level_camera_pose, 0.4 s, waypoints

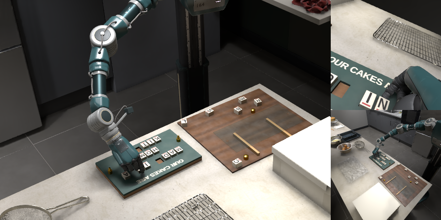R -181 1231 1430, 25 95 16, 54 -1 -84, 16, tips 17 25 124, 15 66 126, 7 45 63, -10 43 56, -22 42 51. Base. Camera 1268, -4 57 82, 100 7 0
R455808608525595516554499416016t500500500i500500500m500500500r500500500l500500500 B500500500

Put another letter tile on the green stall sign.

R455807608525596516554500416028t499492500i500511499m500499506r500497504l500499503
